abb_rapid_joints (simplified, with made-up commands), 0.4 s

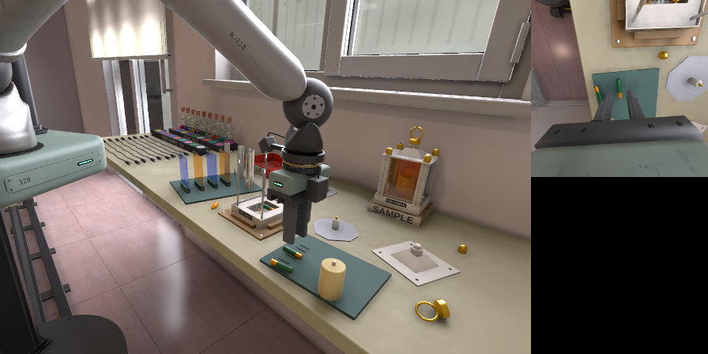R joints 10 58 25 78 -27 50 -130, 661 48 793, 0 0 -100, 48 88 0, 25. Torso joints 498. Base. Camera 715 -400 1052, -23 91 -33, 96 26 5
MoveAbsJ [10.3,57.9,24.5,77.7,-27.3,50.3,-129.9], v10, fine, tool0;
g_MoveTo 25.0;
Set_torso [497.5];
Set_base [0.0,0.0,0.0];

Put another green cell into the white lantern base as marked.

MoveAbsJ [10.1,59.3,24.1,77.4,-27.7,49.2,-129.7], v40, fine, tool0;
Set_base [-0.1,0.1,0.0];
